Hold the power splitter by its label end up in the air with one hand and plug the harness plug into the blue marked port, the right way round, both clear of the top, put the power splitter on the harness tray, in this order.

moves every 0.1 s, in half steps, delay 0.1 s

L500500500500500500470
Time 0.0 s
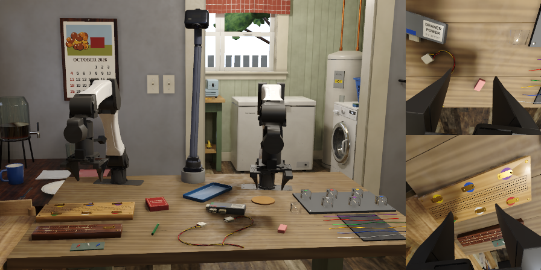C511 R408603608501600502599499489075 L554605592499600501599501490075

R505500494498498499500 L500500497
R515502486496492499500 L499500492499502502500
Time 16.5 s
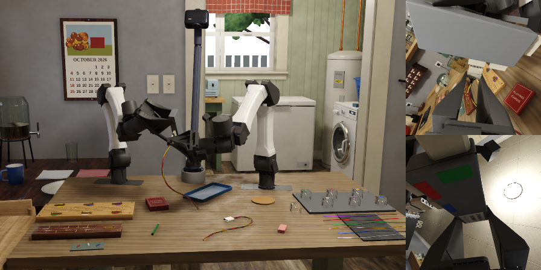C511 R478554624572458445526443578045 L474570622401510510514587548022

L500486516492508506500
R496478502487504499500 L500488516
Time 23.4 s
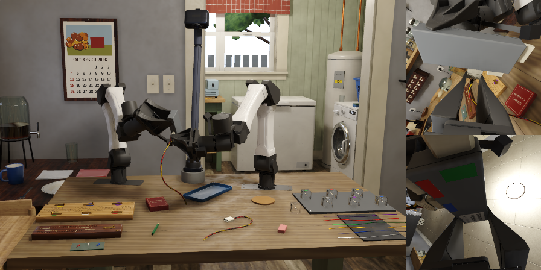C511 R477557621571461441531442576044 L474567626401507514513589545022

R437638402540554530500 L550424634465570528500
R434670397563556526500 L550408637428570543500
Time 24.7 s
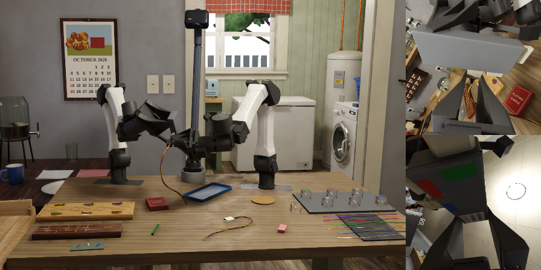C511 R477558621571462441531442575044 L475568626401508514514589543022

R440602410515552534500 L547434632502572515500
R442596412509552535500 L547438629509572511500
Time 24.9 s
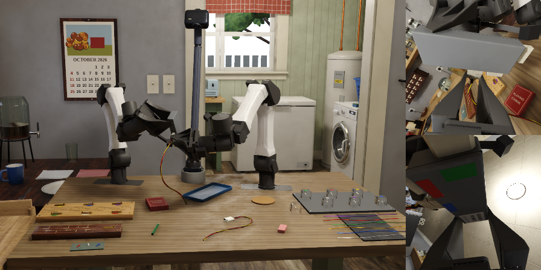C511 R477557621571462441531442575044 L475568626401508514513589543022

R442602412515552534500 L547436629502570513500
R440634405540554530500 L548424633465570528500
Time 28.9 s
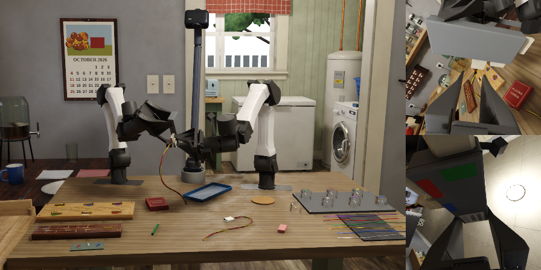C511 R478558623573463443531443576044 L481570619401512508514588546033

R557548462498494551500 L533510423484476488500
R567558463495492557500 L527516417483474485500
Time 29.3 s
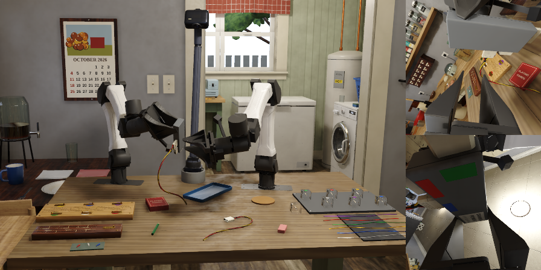C511 R483562618579477444540450577044 L486571610401515497513590542033

R569576488494482561500 L533546411490470475500
R565572493491478562500 L537548415491470474500
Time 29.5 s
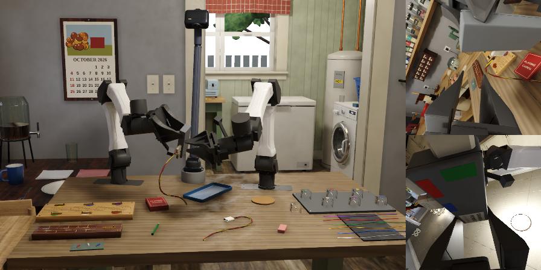C511 R490568616584490447544457579044 L488572603403520489514591539033

R562568502490476557500 L539548420493472472500
R560566507488472556500 L542548422493472472500
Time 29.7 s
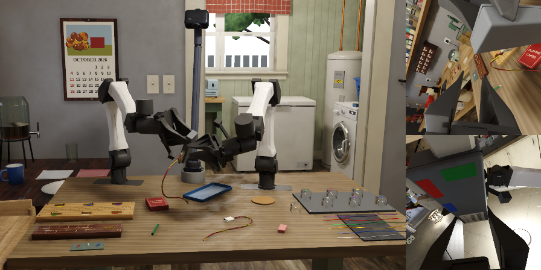C511 R494572615587499450546462580044 L490574599404523483515591538033

R556564515487468555500 L545548425492474469500
R555560519485466553500 L548550427492476469500
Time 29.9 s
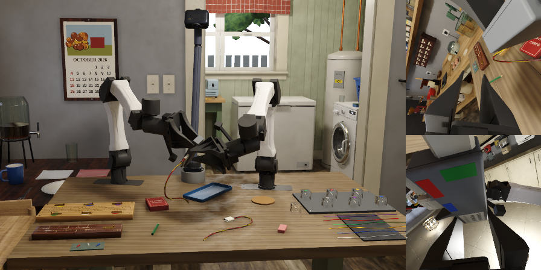C511 R498576615589509454546470584044 L493577594407528477518591538033

R553554525485462551500 L551554430494478468500
R553550531483460549500 L554556436497478468500
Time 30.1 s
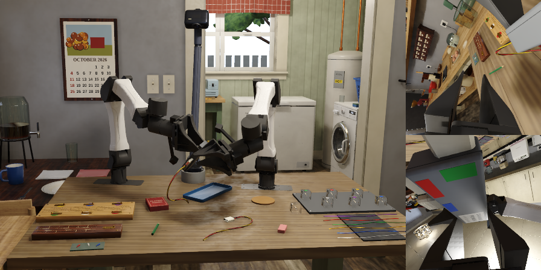C511 R503581616590521462542479588044 L497580588411534469522591536033

R549548535485458548500 L556558443497480468500
R546548538484456545500 L559558448498482466500
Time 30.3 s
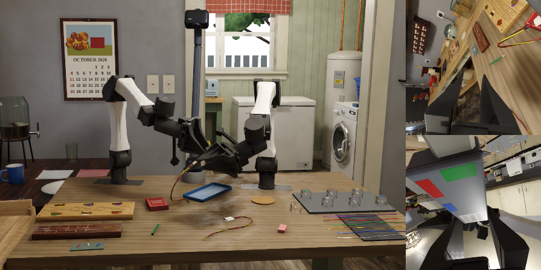C511 R506583617590527467538485591044 L499582584414537466525590536033

R542546543486454543500 L558554452498484466500
R538546547486452541500 L557550457499486467500
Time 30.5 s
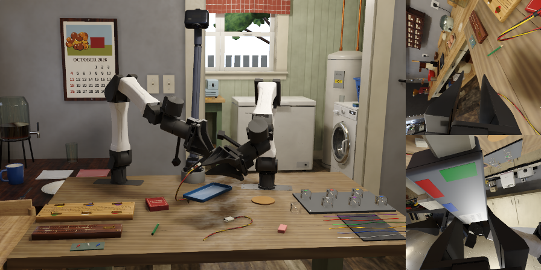C511 R510586619590536474531491595044 L503585581418542461529589536033

R536546550486450541500 L553546464500486470500
R535544554487448539500 L550544470501488472500
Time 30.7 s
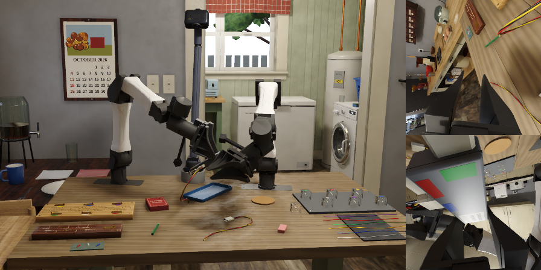C511 R514589621588544481522497597044 L507588578423547458533587536033

R531544556487446536500 L547540474501490474500
R526542558488446535500 L542536476501492477500
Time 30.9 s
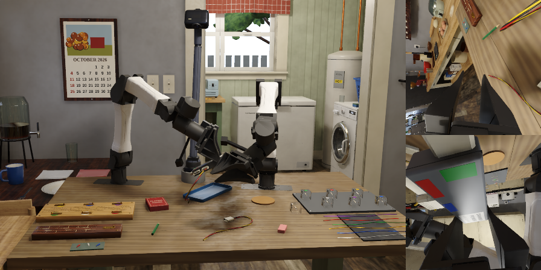C511 R517592624585551489512502599044 L510590576427551456537585537033

R522542560489444533500 L537530479500494479500
R518542561491444532500 L531526482500496482500
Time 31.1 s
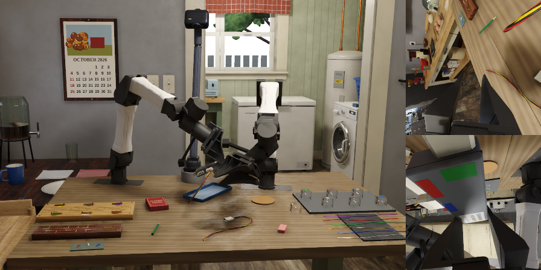C511 R520595628581559499497506600044 L513592574431555454541583538033

R515542561492444530500 L526520486500496484500
R510542565495442530500 L520516486
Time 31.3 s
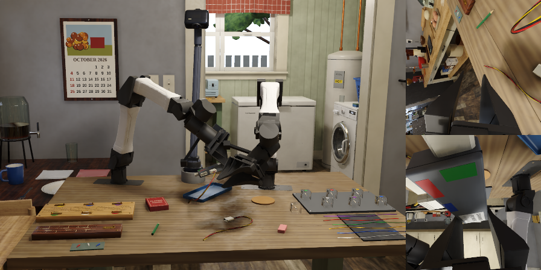C511 R522598632576565507485508599044 L515594573433558453544582538033

R507540568496442529500 L516512488
R503538569497440527500 L511508491501498493500
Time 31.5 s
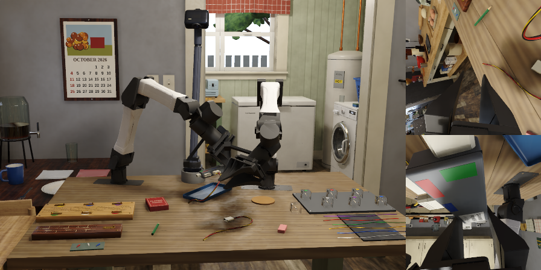C511 R523600634571569512476508597044 L516594573434559453545581538033

R500538572499438526500 L508506491
R495538575500438524500 L504502493498500496500
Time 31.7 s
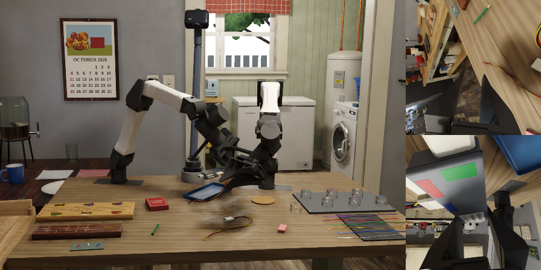C511 R524603639563575522460507592044 L516594573435559453546580538033

R491538577503438521500
R483538583504438520500 L501502493
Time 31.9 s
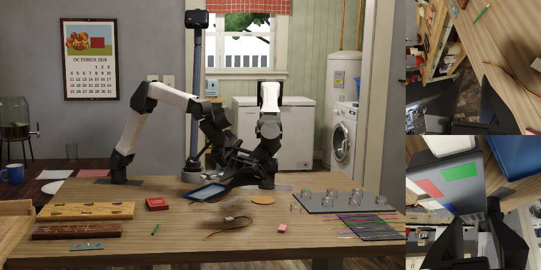C511 R525606644555578529448505585044 L516594573435559453546580538033

R470542588504444517500 L501504493500500497500
R459544589505450512500 L501506493501500496500
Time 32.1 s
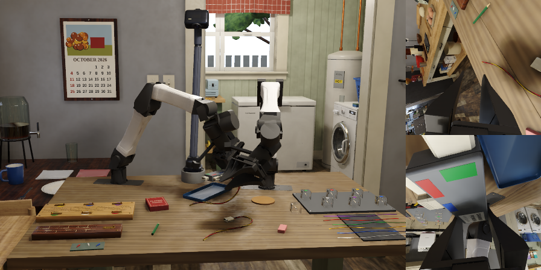C511 R524608649547580536437502578044 L516594573435559453546580537033

R453542578503464505500 L502510491
R450540563 L502512491502500494500
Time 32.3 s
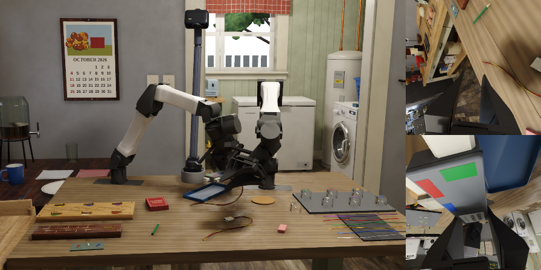C511 R523610653542581540431500572044 L516594573435559453546580537033

R464514538
hold
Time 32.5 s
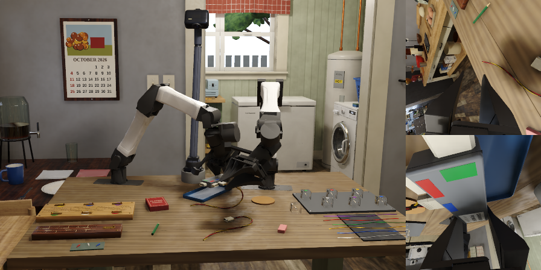C511 R515619661531583547426491566044 L516595573435560453547580537033

hold
hold
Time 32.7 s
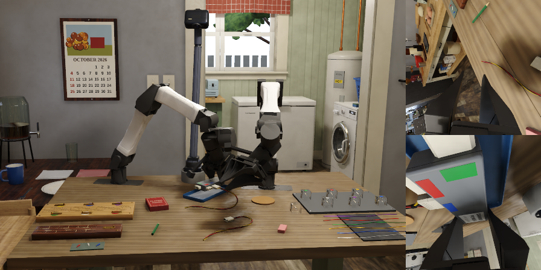C511 R513620662531583547425490566044 L516595573435560453547580538033

hold
hold
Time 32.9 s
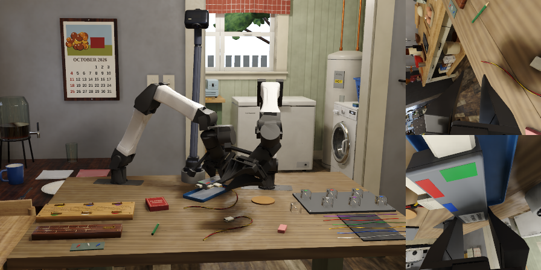C511 R515618661533582546425494566044 L516595573436560453547580538033

hold
R506484508
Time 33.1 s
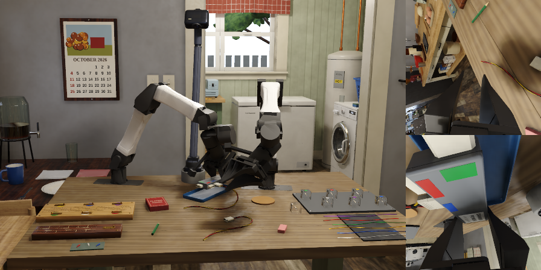C511 R515618661534582546425494566044 L516595573436560453547580538033

R501490514496496489500
R490500523495494490500
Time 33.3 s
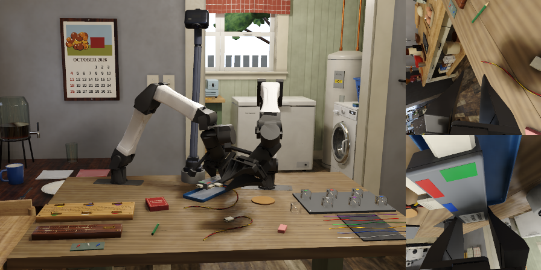C511 R515619661534582545425495566044 L516595573436560453547580538033

R481510531495492490500
R485518529497492492500
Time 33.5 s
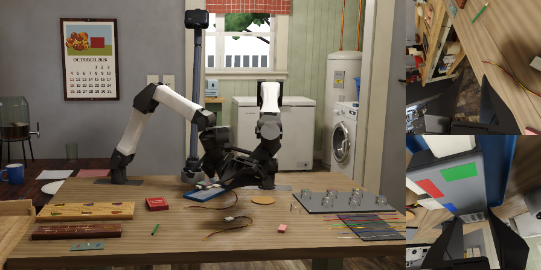C511 R513620663533582546424494565044 L516595573436560453547580538033

R491524519
R502524507494494492500
